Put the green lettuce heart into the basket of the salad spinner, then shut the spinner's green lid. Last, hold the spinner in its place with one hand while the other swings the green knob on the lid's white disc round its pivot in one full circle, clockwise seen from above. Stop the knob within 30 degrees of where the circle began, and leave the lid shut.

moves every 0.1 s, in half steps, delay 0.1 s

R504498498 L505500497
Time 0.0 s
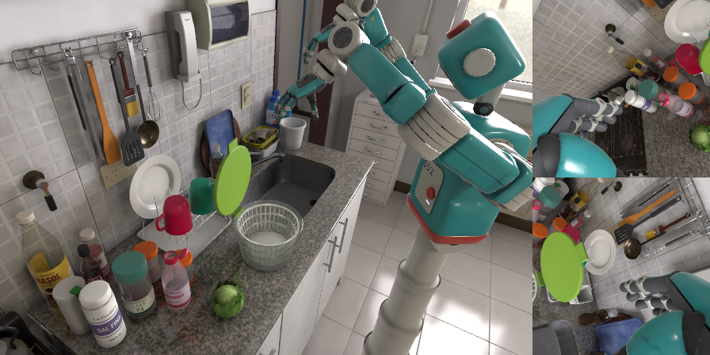C533 R535554468500600500400500496063t510492581i514569582m503570583r492570580l481569568e586554489 L516565404500600500600500504064t510508581i514431582m503430583r492430580l481431568e567553368

Lt500501500i500498500
R504500495 Lt500505498i500493497m500496498r500498499
R504500495 Lt500511494i500488493m500490494r500493496l500496498
Lt499514491i500482488m500487492r500487492l499492494
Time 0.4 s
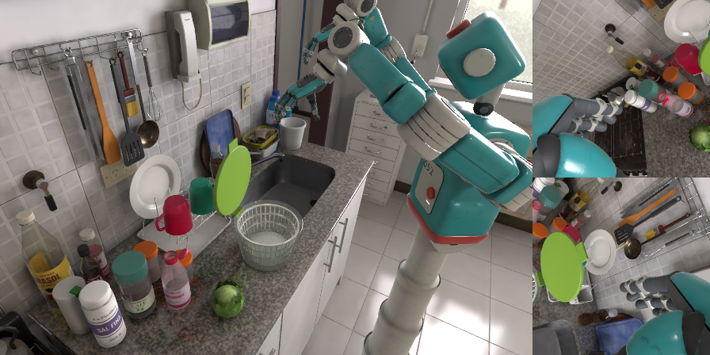C533 R535554468500600500400500496063t510492581i514569582m503570583r492570580l481569568e586554489 L516565404500600500600500504064t510510580i514427581m503428582r492429580l481431568e567553368

Lt500512490i500488491m500488492r500486491l498488489
Li500491492m500490493r500491494l498488488
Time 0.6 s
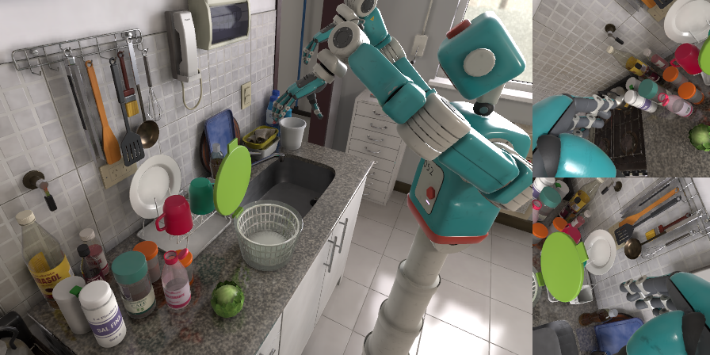C533 R535554468500600500400500496063t510492581i514569582m503570583r492570580l481569568e586554489 L516565404500600500600500504064t510519575i514418576m503420577r492421575l481427565e567553368

Li500495494r500494495
Li500496496
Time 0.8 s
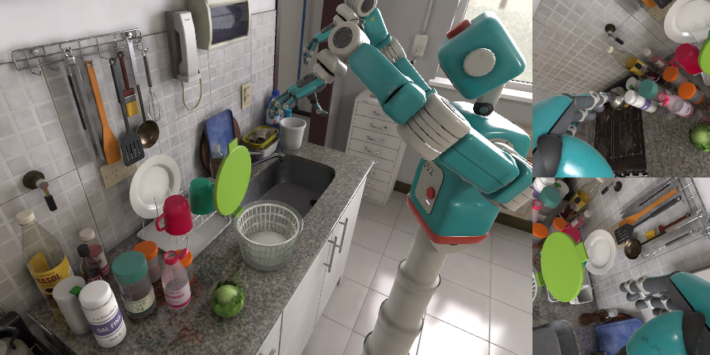C533 R535554468500600500400500496063t510492581i514569582m503570583r492570580l481569568e586554489 L516565404500600500600500504064t510524570i514414573m503414572r492415571l480420558e567553368

Li500497496
R503498496t500503501i500497501m500496500r500497500l500498501 L503502496t500500501i500500499m500501501r500501500l501500500
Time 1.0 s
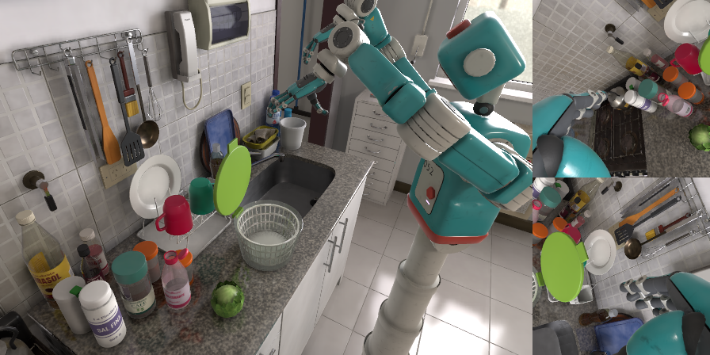C533 R535554468500600500400500496063t510492581i514569582m503570583r492570580l481569568e586554489 L516565404500600500600500504064t510524570i514413572m502412571r492413569l480418555e567553368

R487496498496504505500t500505501i500495501m500495500r500495500l500497502 L489518488508496503500i500499498r500501501l501500500
R467492497487506509500m500495500r500495500 L472542476517490507500i500499498l500500501
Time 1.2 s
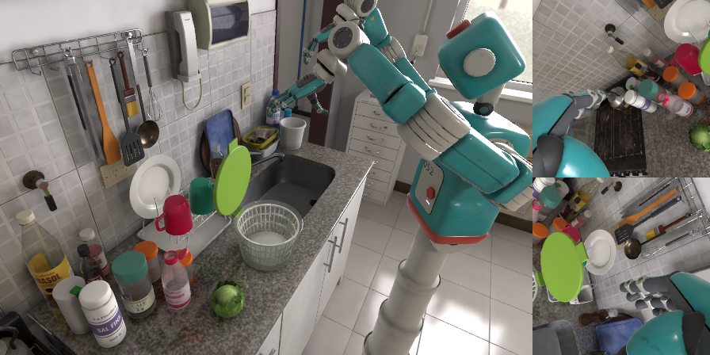C533 R535554468500600500400500496063t510494582i514568583m503568583r492568580l481568568e586554489 L515566404500600500600500504064t510524570i514414572m502413571r492413569l480418555e566554366

R451488496481510512500t500505500i500496500m500495500r500495500l500498501 L457560469525484509500
R442488497480512513500t500502500i500499500m500499500l500497502 L451568467528482510500i501498498
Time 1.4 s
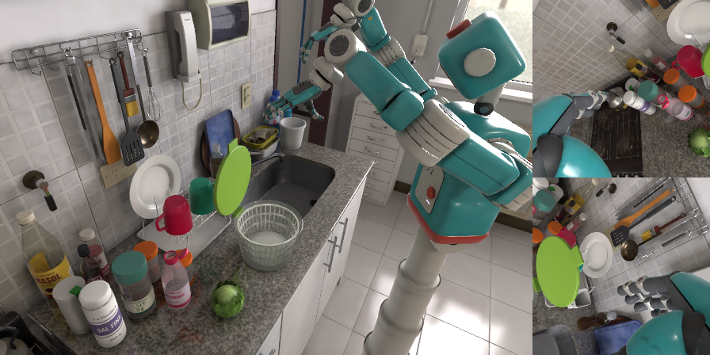C533 R530553468496600494400496499057t510497582i514564583m503565583r492565580l481566569e584554487 L511571401497600508600502509064t510524571i513414573m502413572r492413570l480418556e565558362

R441488499481512515500t500517501i500492501m500495500 L451574467528480510500
R445486502480512517500t500504500i500499500m500498500 L452576469528480510500
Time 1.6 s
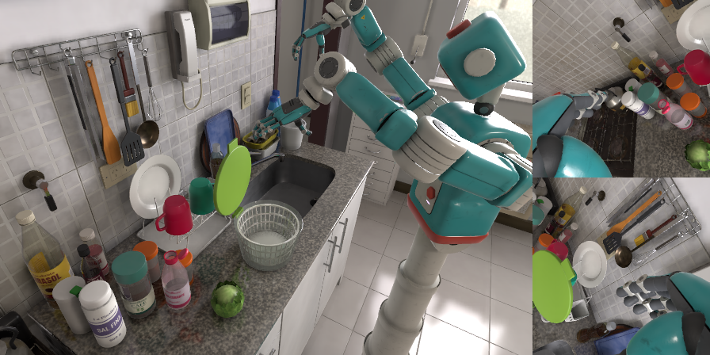C533 R523552467491599487400492504054t510499582i514563583m503563583r492563580l481564570e581554485 L505578398493598518599504516064t510524571i514414573m502413572r492413570l480418556e563563358

R446486501480514517500t501519499i500491500m500494500 L454576468529482512500
R446486501480516517500t500493499i500503499m500501500 L457574469529482512500
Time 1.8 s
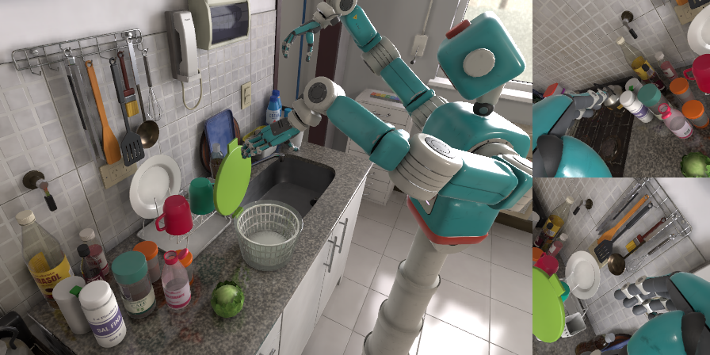C533 R517550468484597480401486510043t510507583i514560584m503561583r492563580l482562571e579553483 L499587396488596527597506523064t510524571i514414573m502413572r492413570l480418556e562569355

R446488501482516518500i500503499 L458574468528480510500
R448488500484514517500 L461574468528480510500
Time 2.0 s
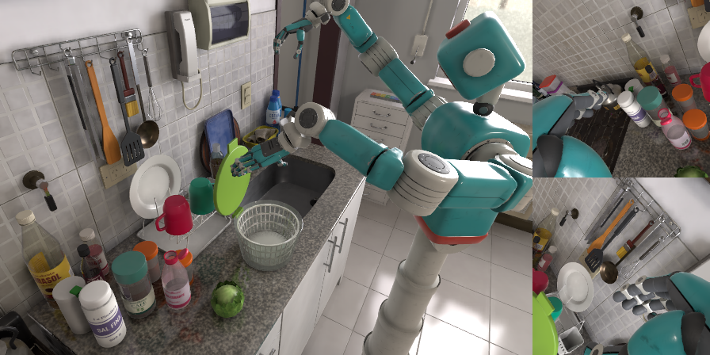C533 R510549468477594474403481517040t510509583i514559583m503560583r492563580l482562571e576553481 L494594393482592536595507530064t510524571i514414573m502413572r492413570l480418556e562574354

R452488503484514517500 L465570471526480511500
R456490503486514516500 L468564474526482511500
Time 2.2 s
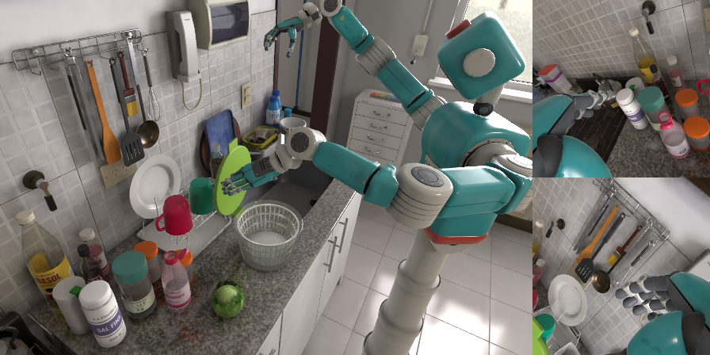C533 R504547468470591470405477523050t510501582i514562583m503562583r492563580l482562571e574553478 L490602390476587543592507538064t510524571i514414573m502413572r492413570l480418556e562580353

R466490504489514517500 L475556477523484510500
R475492504491512514500 L481546481521484509500
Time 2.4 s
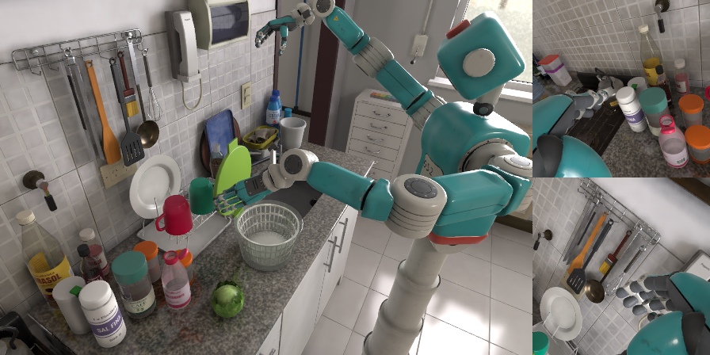C533 R499546469464587467408472529051t510500582i514562583m503562583r492563580l482562571e572553475 L485609388470582549589507544064t510524571i514414573m502413572r492413570l480418556e562584354

R483494502494508510500 L488534486517488507500
R489496501496506509500 L493524490512492505500
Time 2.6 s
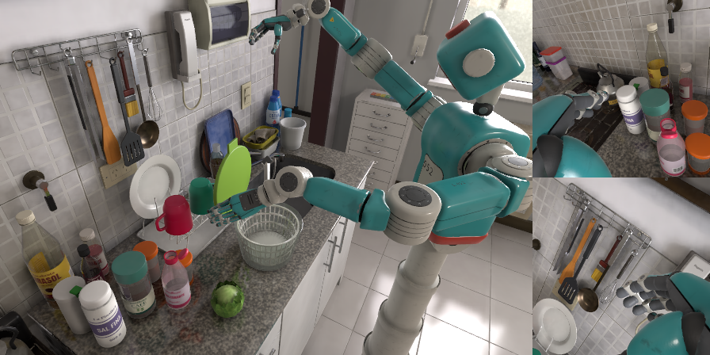C533 R496545470458584466411469533052t510500582i514562583m503562583r492563580l482562571e570553472 L483613386464577553587506550064t510524571i514414573m502413572r492413570l480418556e562587355

R497498499498504505500 L499512494506494503500
hold
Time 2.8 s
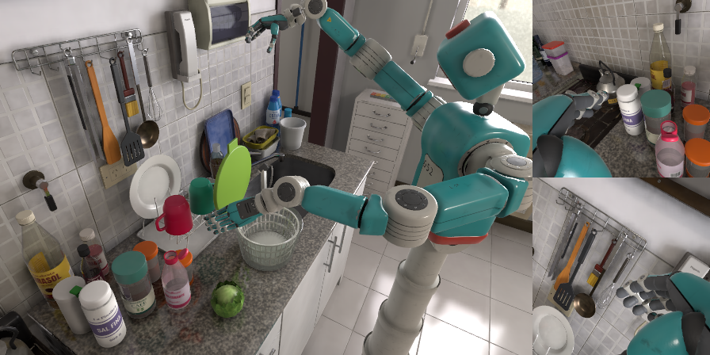C533 R494545470455583466412467535052t510500582i514562583m503562583r492563580l482562571e570553472 L481616385462574555585505552064t510524571i514414573m502413572r492413570l480418556e561588355

hold
hold
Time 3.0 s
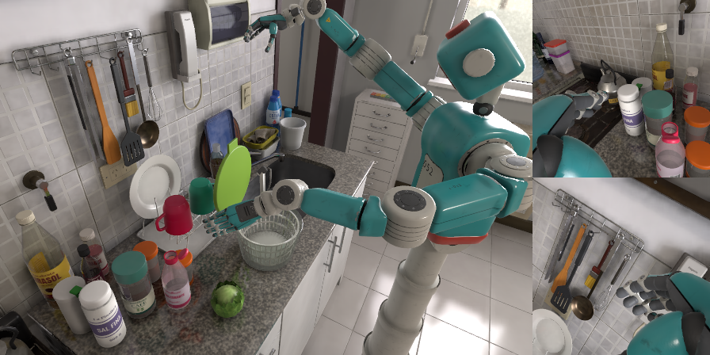C533 R494545470455583466413467536052t510500582i514562583m503562583r492563580l482562571e570552471 L481616385461574555585505553064t510524571i514414573m502413572r492413570l480418556e561588355

hold
hold
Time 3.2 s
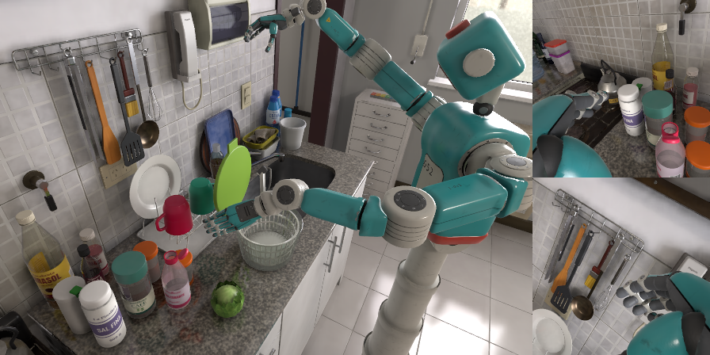C533 R494545470455583466413467536052t510500582i514562583m503562583r492563580l482562571e570552471 L481616385461574555585505553064t510524571i514414573m502413572r492413570l480418556e561588355

L506500499
R507506496 L506504499
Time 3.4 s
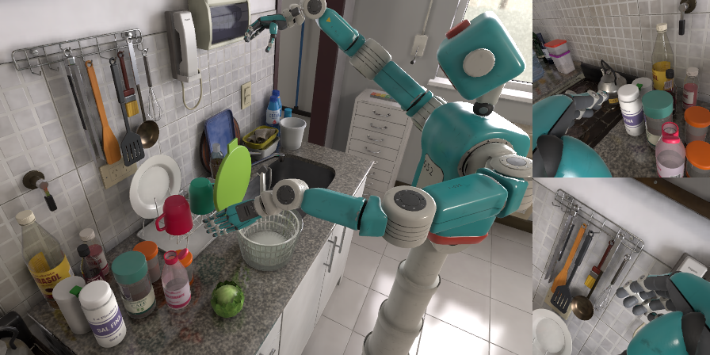C533 R494545470455583466413467536052t510500582i514562583m503562583r492563580l482562571e570552471 L481616385461574555585505553064t510524571i514414573m502413572r492413570l480418556e561588356

R507516496e495516496 L508512498e497514508
R508526498e494526492 L509522500e498526505
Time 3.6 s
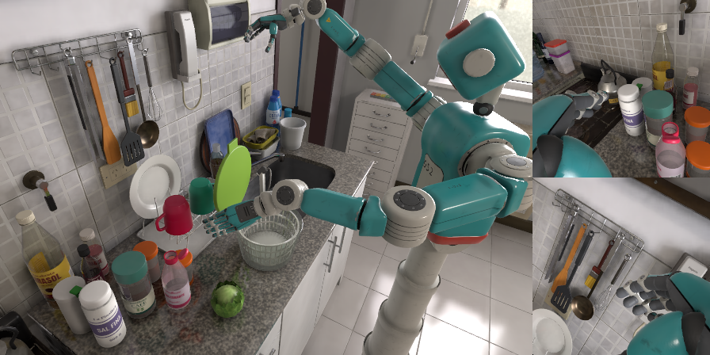C533 R494545470455583466413467536052t510500582i514562583m503562583r492563580l482562571e570554472 L481616385461574555585505553064t510524571i514414573m502413572r492413570l480418556e561589356

R509534495e495536491 L509532500e497536506
R509542495e496544497 L506540499e497542506
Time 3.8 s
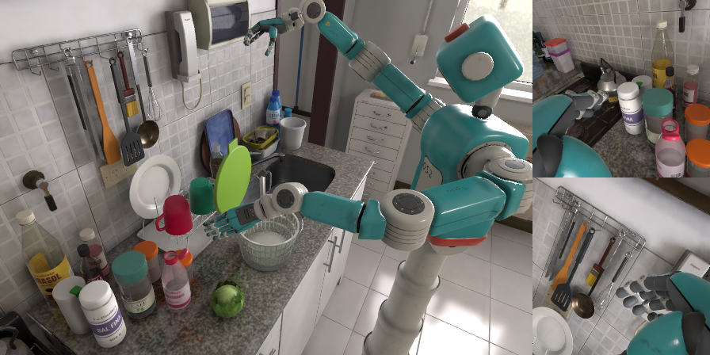C533 R494548470455583466413467536052t510500582i514562583m503562583r492563580l482562571e570557472 L481619385461574555585505553064t510524571i514414573m502413572r492413570l480418556e561593355

R507550496e497552506 L505548497e497548508
R507552496e497552511 L508550498e497548508
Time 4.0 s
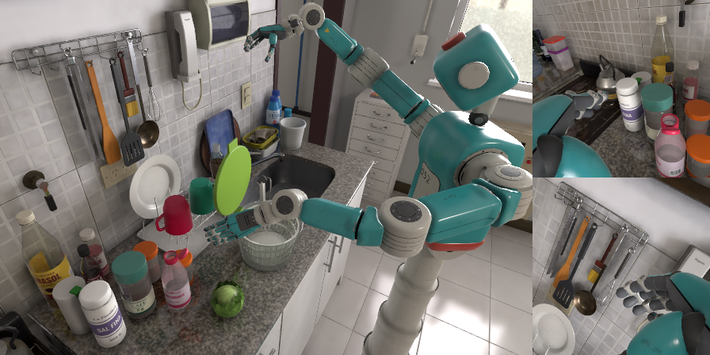C533 R494553470455583466413467536052t510500582i514562583m503562583r492563580l482562571e570562473 L481624385461574555585505553064t510524571i514414573m502413572r492413570l480418556e561598356

R507546496e497548506 L509544500e497542506
R508540498e496542497 L509536500e497538506
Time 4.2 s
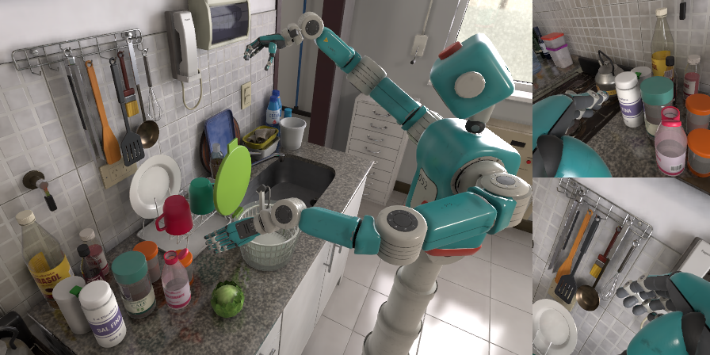C533 R493559470455583466413467536052t510500582i514562583m503562583r492563580l482562571e570568475 L481630385461574555585505553064t510524571i514414573m502413572r492413570l480418556e561602355

R507540496e495540494 L508536498e497540506
R507538496e494540492 L507538496e497540506
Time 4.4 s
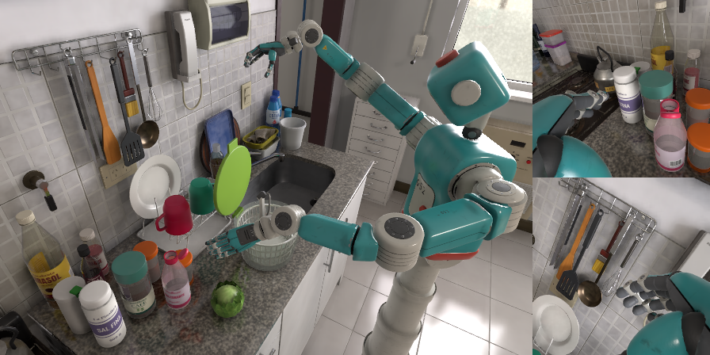C533 R494563470455583466413467536052t510500582i514562583m503562583r492563580l482562571e570572475 L481634385461574555585505553064t510524571i514414573m502413572r492413570l480418556e561606355

R507538496e494540492 L506536499e497540506
R507542496e495542494 L506538499e497542506
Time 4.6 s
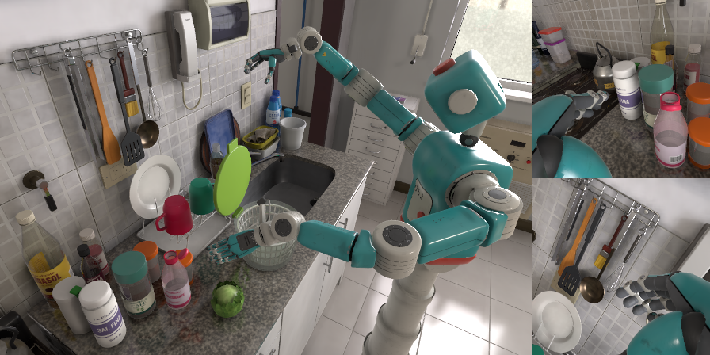C533 R494567470455583466413467536052t510500582i514562583m503562583r492563580l482562571e570576475 L481638385461574555585505553064t510524571i514414573m502413572r492413570l480418556e561611355

R507544496e494546497 L506542499e497546506
R507542496e493546495 L506542499e496544505
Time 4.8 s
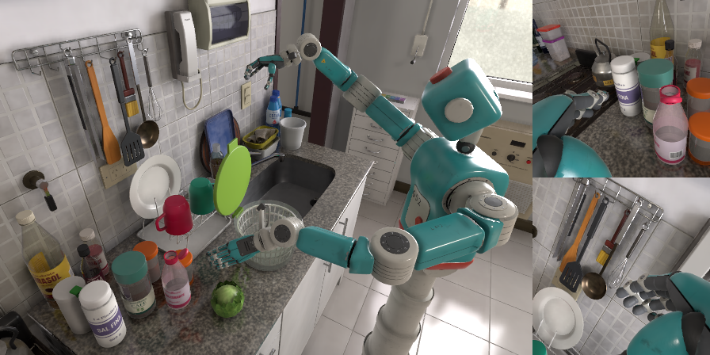C533 R494571470455583466413467536052t510500582i514562583m503562583r492563580l482562571e570581475 L481642385461574555585505553064t510524571i514414573m502413572r492413570l480418556e561615355

R505544497e494546497 L506542499e496544505
R505542497e494544497 L508540498e497544504
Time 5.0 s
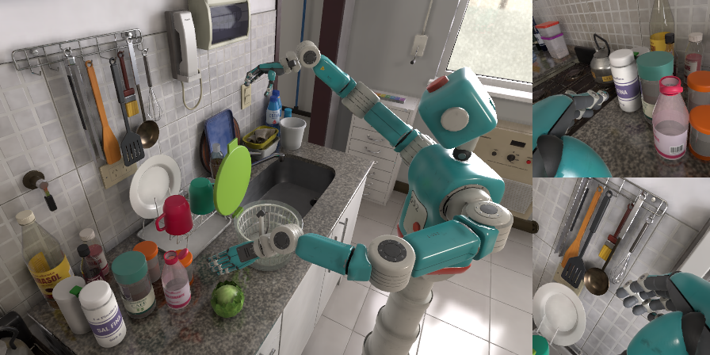C533 R494576470455583466413467536052t510500582i514562583m503562583r492563580l482562571e570585476 L481647385461574555585505553064t510524571i514414573m502413572r492413570l480418556e561620355

R507540496e494542497 L508538498e497542504
R507538496e495540494 L506536499e496540505
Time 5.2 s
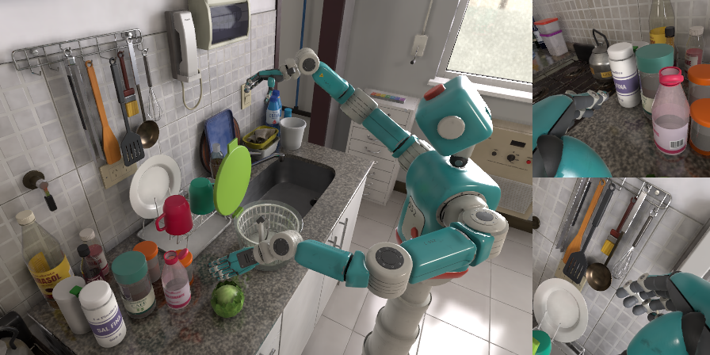C533 R494580470455583466413467536052t510500582i514562583m503562583r492563580l482562571e570590476 L481651385461574555585505553064t510524571i514414573m502413572r492413570l480418556e561624354

R507540496e493542495 L506540499e496542505
R505540497e492542493 L506538499e496542505
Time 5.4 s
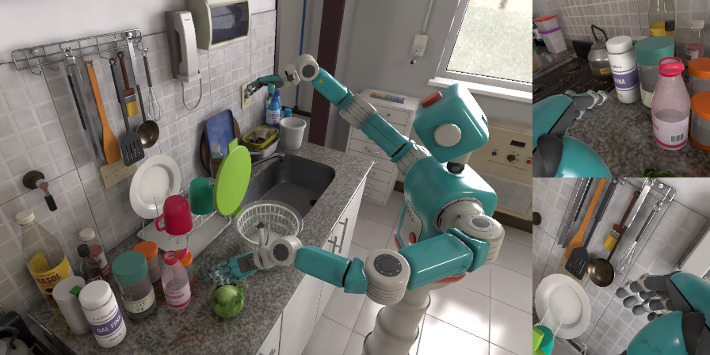C533 R494584470455583466413467536052t510500582i514562583m503562583r492563580l482562571e570594476 L481655385461574555585505553064t510524571i514414573m502413572r492413570l480418556e561629354

R505540497e493544495 L506538499e496544505
R505540497e494542497 L506538499e496542505
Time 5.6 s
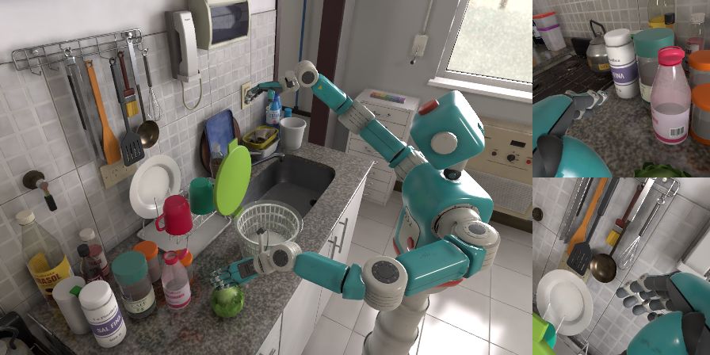C533 R494589470455583466413467536052t510500582i514562583m503562583r492563580l482562571e569599476 L481660385461574555585505553064t510524571i514414573m502413572r492413570l480418556e560633354

R507540496e494542497 L506538499e496542505
R507540496e493542495 L506538499e495542503
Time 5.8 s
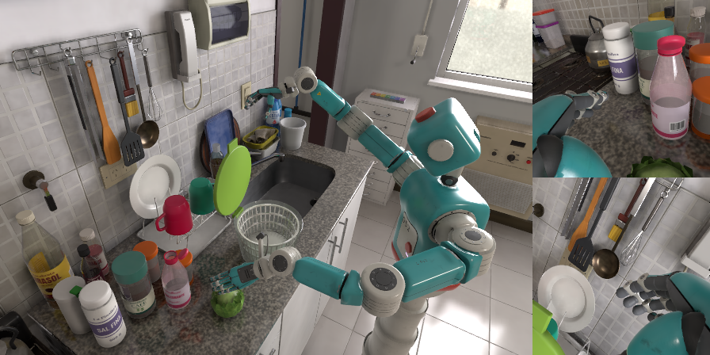C533 R494593470455583466413467536052t510500582i514562583m503562583r492563580l482562571e569603477 L481664385461574555585505553064t510524571i514414573m502413572r492413570l480418556e560637353

R505544497e494546497 L506542499e495546503
R505544497e492548497 L506542499e495546503
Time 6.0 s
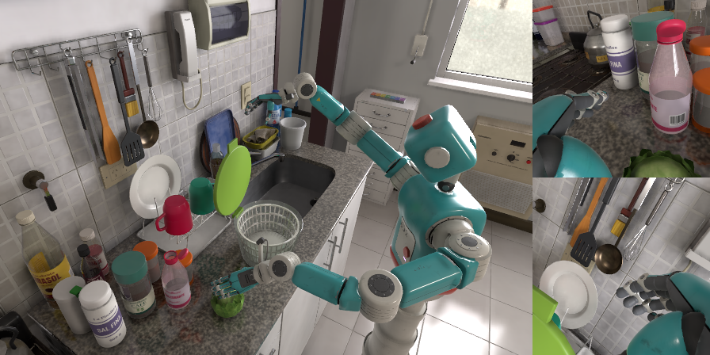C533 R494597470455583466413467536052t510500582i514562583m503562583r492563580l482562571e569608477 L481668385461574555585505553064t510524571i514414573m502413572r492413570l480418556e560642353

R505540497e492546497 L506540499e496544502
R505534497e492540493 L506534499e496540502
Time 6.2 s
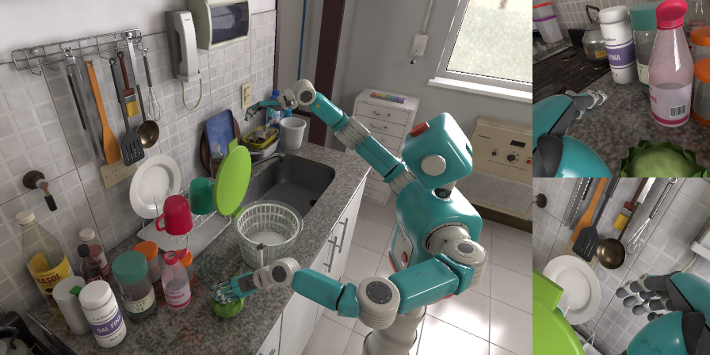C533 R494602470455583466413467536052t510500582i514562583m503562583r492563580l482562571e569613477 L481673385461574555585505553064t510524571i514414573m502413572r492413570l480418556e560647352

R507526496e493532486 L506524499e496536500
R507516496e493520486 L506514499e496524502
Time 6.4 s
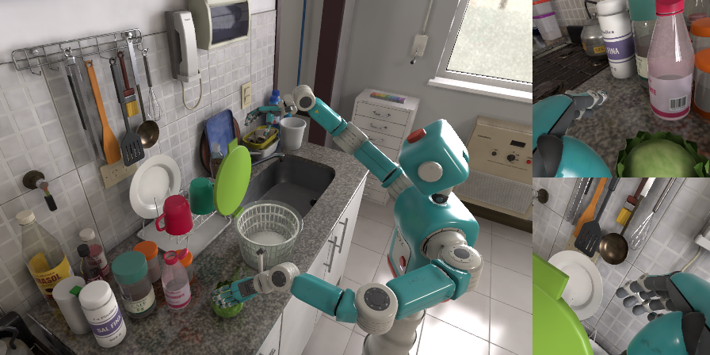C533 R494605470455583466413467536052t510500582i514562583m503562583r492563580l482562571e568616477 L481676385461574555585505553064t510524571i514414573m502413572r492413570l480418556e560650352

L505504497
hold
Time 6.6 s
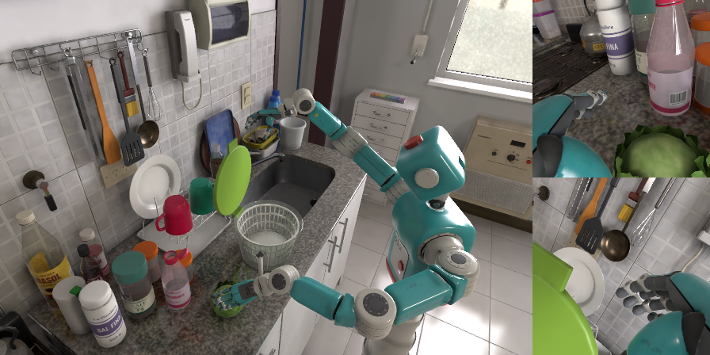C533 R494607470455583466413467536052t510500582i514562583m503562583r492563580l482562571e568617476 L481678385461574555585505553064t510524571i514414573m502413572r492413570l480418556e560651351

hold
hold
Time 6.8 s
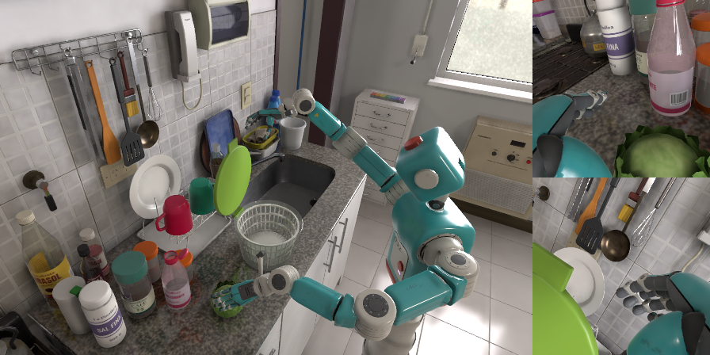C533 R494606470455583466413467536052t510500582i514562583m503562583r492563580l482562571e568617477 L481677385461574555585505553064t510524571i514414573m502413572r492413570l480418556e560651351

hold
hold
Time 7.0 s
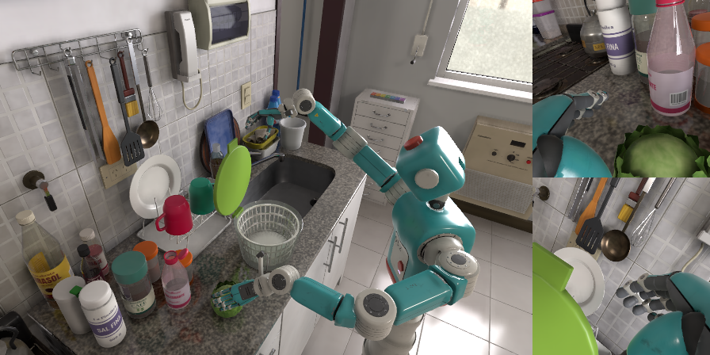C533 R494607470455583466413467536052t510500582i514562583m503562583r492563580l482562571e568617476 L481677385461574555585505553064t510524571i514414573m502413572r492413570l480418556e560651351

hold
hold
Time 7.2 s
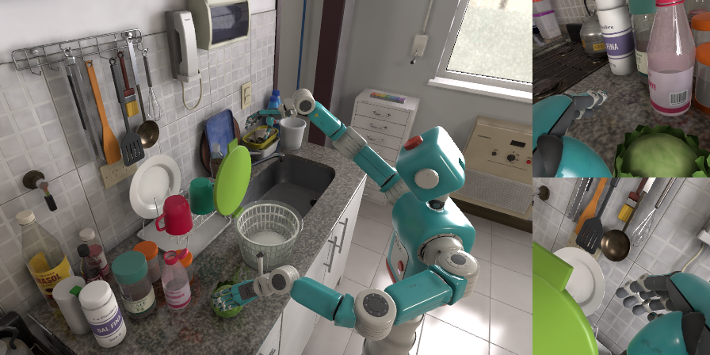C533 R494607470455583466413467536052t510500582i514562583m503562583r492563580l482562571e568617477 L481677385461574555585505553064t510524571i514414573m502413572r492413570l480418556e560651351

hold
R505500497
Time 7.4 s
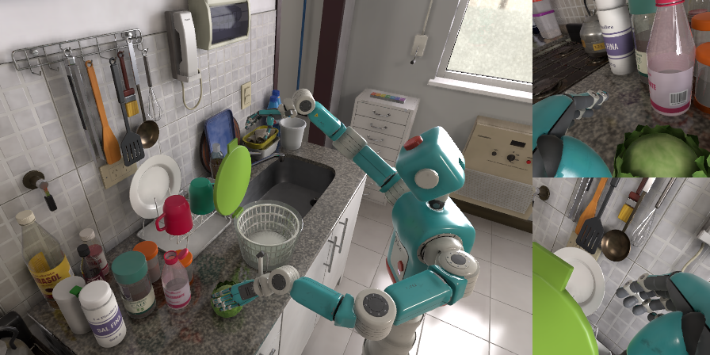C533 R494607470455583466413467536052t510500582i514562583m503562583r492563580l482562571e568617477 L481677385461574555585505553064t510524571i514414573m502413572r492413570l480418556e560651351

hold
hold
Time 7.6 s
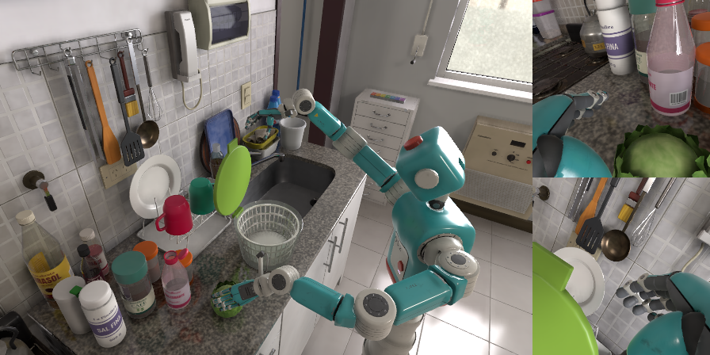C533 R494607470455583466413467536052t510500582i514562583m503562583r492563580l482562571e568617476 L481677385461574555585505553064t510524571i514414573m502413572r492413570l480418556e560651351

L498522514t500499501i500500499m500502501r500501501l500500501
L492546527t500501499i500497496m500499499r500498499l500499498
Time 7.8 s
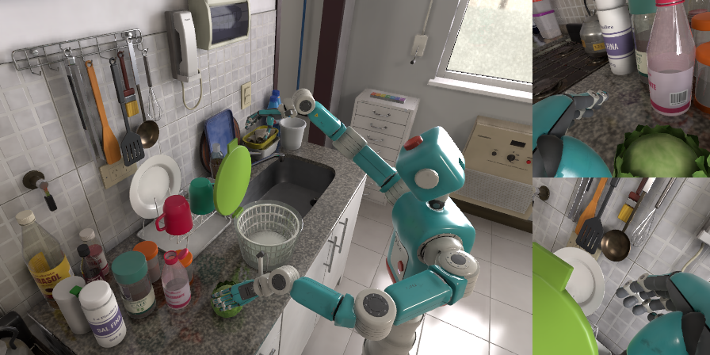C533 R494607470455583466413467536052t510500582i514562583m503562583r492563580l482562571e568617476 L481678385461574555585505553064t510524571i514414573m503413572r492413570l480418556e559652353

L490558528
L492556520500502500500
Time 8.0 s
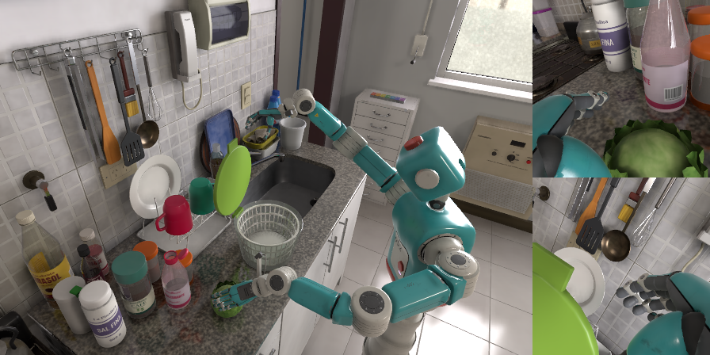C533 R494607470455583466413467536052t510500582i514562583m503562583r492563580l482562571e568617476 L479684388461574555585505553064t510524571i514414573m503414572r492413570l480418556e558655358

L498546513m500499499
L501530506500500500500i500498497
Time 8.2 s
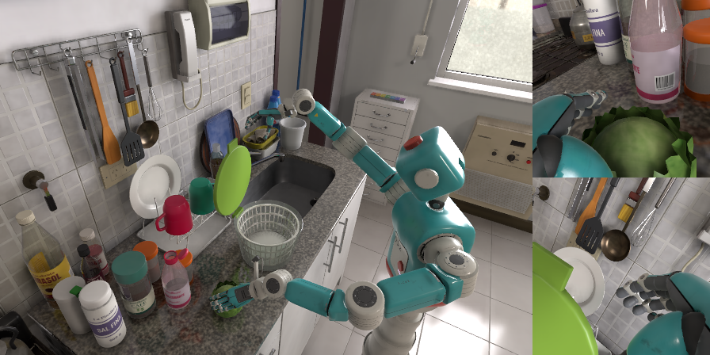C533 R494607470455583466413467536052t510500582i514562583m503562583r492563580l482562571e568617476 L478690391462574555585505552064t510525570i514413572m502412571r492412569l480418556e558657363

L505514502
hold
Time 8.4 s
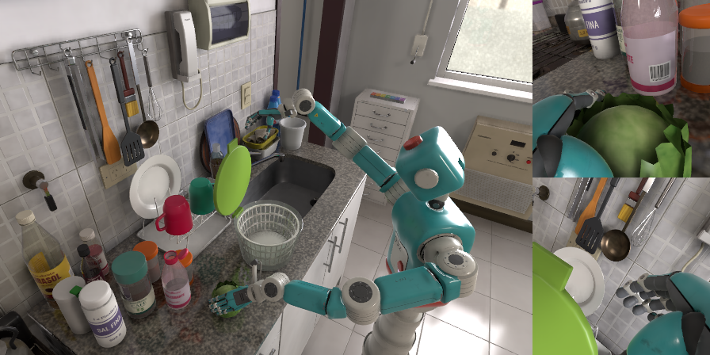C533 R494607470455583466413467536052t510500582i514562583m503562583r492563580l482562571e568617476 L477692391462574555585505552064t510525570i514412571m502412571r492412569l480418555e557658365

Li500498497
Li500499497
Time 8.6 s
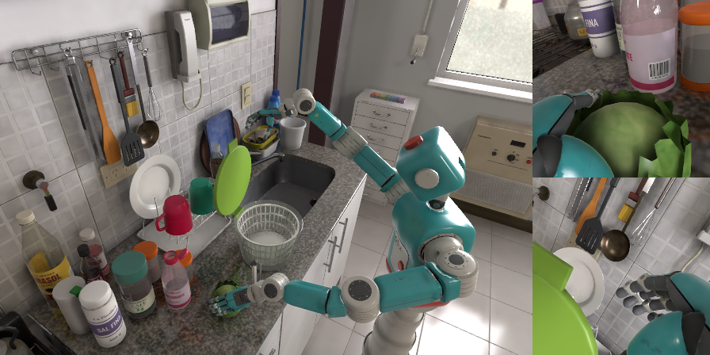C533 R494607470455583466413467536052t510500582i514562583m503562583r492563580l482562571e568617476 L478692391462574555585505552064t511525570i514412571m502412571r492412569l480418555e557658365

Li500499496
Li500500497
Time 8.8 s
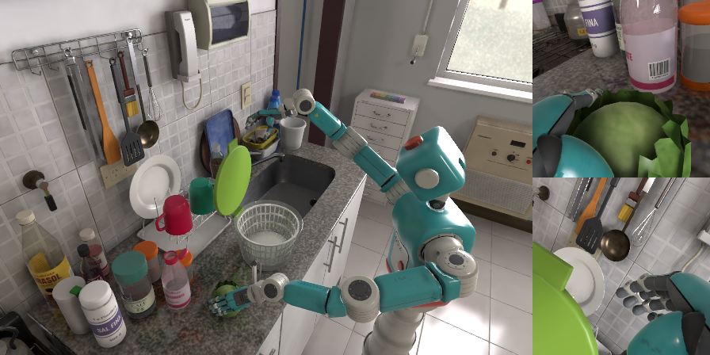C533 R494607470455583466413467536052t510500582i514562583m503562583r492563580l482562571e568617476 L477692391462574555585505552064t511525570i514411570m502412571r492412569l480417555e557658365

Li500505504m500504503r500505503l501503504
Li500506506m500505504r500506504l501504505
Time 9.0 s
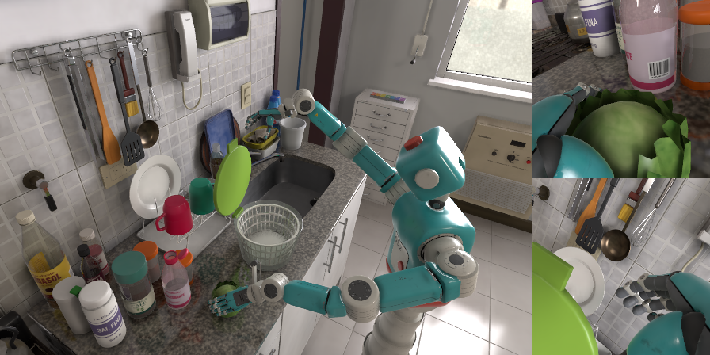C533 R494607470455583466413467536052t510500582i514562583m503562583r492563580l482562571e568617476 L477693391462574555585505552064t511525570i514411568m502412571r492412569l480417555e557658365

Lm500505504r500506504l501504505
Li500505504m500505504r500505504l500500499
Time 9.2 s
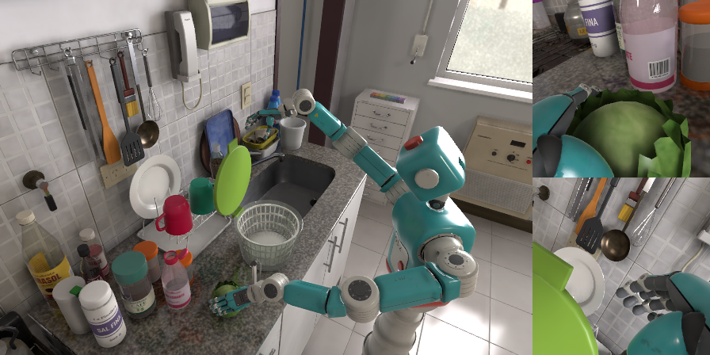C533 R494607470455583466413467536052t510500582i514562583m503562583r492563580l482562571e568617476 L477693391462574555585505552064t511525570i514416573m503416574r492416572l480420558e557658365

Li500502502m500505504r500505503
Lt499498501i499502501m500501500r500501500l500501500
